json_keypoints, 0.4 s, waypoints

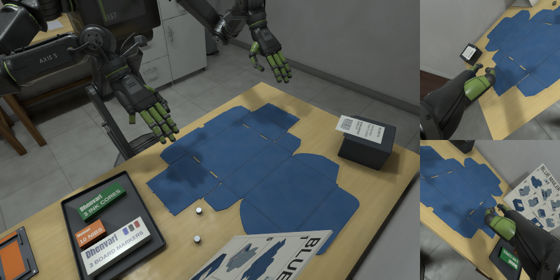R 471 -186 915, -9 -3 -100, 99 13 -10, 46, tips 51 87 76, 27 144 97, 4 153 102, -18 145 98, -18 39 54. L 514 242 909, -9 2 -100, -98 16 9, 47, tips 52 -87 76, 27 -143 97, 4 -153 102, -18 -145 97, -18 -39 54. Base. Camera 965 -392 1327, -55 47 -70, 68 73 -5
{"right": {"points": [482.1, -182.7, 1034.5, 438.1, -190.5, 918.4, 503.2, -181.6, 911.9], "thumb": [51.2, 87.5, 75.6], "index": [26.7, 143.6, 96.9], "middle": [4.5, 153.4, 102.1], "ring": [-17.9, 144.8, 97.5], "little": [-17.9, 39.3, 54.4]}, "left": {"points": [523.9, 238.9, 1028.4, 480.9, 247.0, 911.8, 546.5, 236.3, 906.0], "thumb": [51.6, -86.7, 76.3], "index": [26.9, -143.4, 96.6], "middle": [4.5, -153.4, 101.7], "ring": [-17.6, -144.5, 97.4], "little": [-17.9, -39.3, 54.5]}, "base": [0.0, 0.0, 0.000]}

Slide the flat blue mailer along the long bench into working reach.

{"right": {"points": [558.4, -256.0, 959.5, 503.9, -274.5, 849.0, 565.8, -254.5, 835.2], "thumb": [51.2, 87.4, 75.6], "index": [26.7, 143.8, 96.4], "middle": [4.4, 153.8, 102.2], "ring": [-18.0, 144.8, 97.5], "little": [-18.0, 39.3, 54.4]}, "left": {"points": [576.0, 236.5, 959.9, 523.5, 257.7, 848.9, 584.3, 233.6, 835.6], "thumb": [51.7, -86.6, 76.3], "index": [27.2, -143.7, 96.5], "ring": [-17.5, -144.6, 97.3], "little": [-18.0, -39.3, 54.5]}, "base": [-0.1, 0.2, 0.000]}
